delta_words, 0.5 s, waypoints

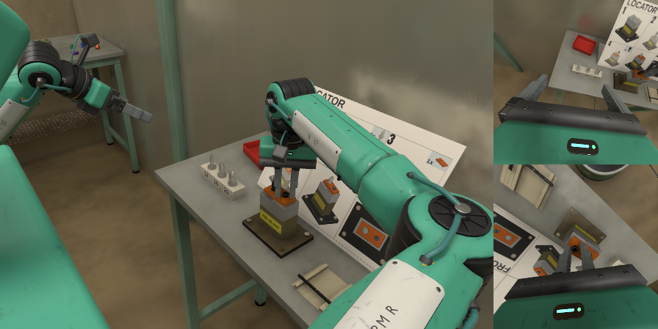R 83 465 635, 0 100 -1, -100 0 9, 19. L -256 341 780, 60 62 50, 65 -2 -76, 110. Base. Camera 1442, 0 53 85, 100 0 0

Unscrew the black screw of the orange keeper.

R right 1 down 1 near 1 cw 63 tipright 1 L right 1 tipaway 0 B500500500
